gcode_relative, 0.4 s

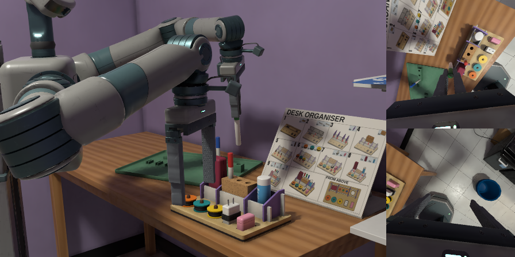R 349 -481 971, 0 0 -100, -63 -78 0, 128. L 603 39 1021, 10 17 -98, -51 -84 -20, 15. Base. Camera 158 -1353 1269, 21 96 -20, 97 -22 -4

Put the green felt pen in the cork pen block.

T2 G91 G1 X-17.8 Y-51.3 Z-0.2 A1.4 B-0.6 C-1.0 S7.4
